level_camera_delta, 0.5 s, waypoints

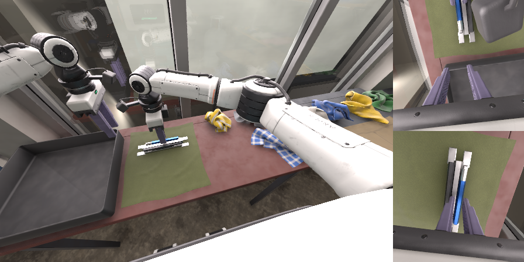R -143 438 343, 0 100 0, -25 0 97, 18. L -311 360 326, 1 100 0, 25 0 -97, 41. Base. Head -14 49. Camera 1277, 0 75 66, 100 0 0

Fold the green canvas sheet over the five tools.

R514475518500500500514 B500500500
